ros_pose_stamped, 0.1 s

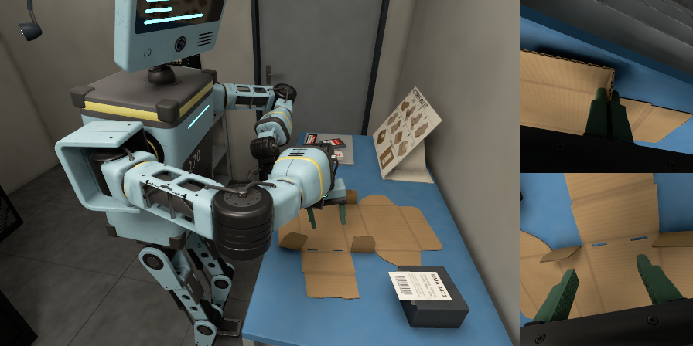R 475 -103 122, 21 2 -98, -97 -11 -21, 70. L 344 115 43, 37 5 -93, -10 100 1, 2. Base. Camera 408 -733 672, -16 83 -53, 99 16 -4
right_pose: {position: {x: 0.4753, y: -0.1033, z: 0.1223}, orientation: {x: -0.740, y: 0.665, z: -0.072, w: 0.075}}
right_gripper: {position: 0.0698}
left_pose: {position: {x: 0.3442, y: 0.1145, z: 0.0430}, orientation: {x: -0.047, y: 0.980, z: 0.015, w: 0.190}}
left_gripper: {position: 0.0023}
base: {forward: 0.0000, left: 0.0000, turn_left: 0.000}

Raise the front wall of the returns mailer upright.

right_pose: {position: {x: 0.4756, y: -0.1032, z: 0.1218}, orientation: {x: -0.740, y: 0.665, z: -0.071, w: 0.075}}
left_pose: {position: {x: 0.3581, y: 0.1166, z: 0.0509}, orientation: {x: -0.051, y: 0.998, z: 0.007, w: 0.039}}
left_gripper: {position: 0.0000}
base: {forward: 0.0000, left: -0.0001, turn_left: 0.000}
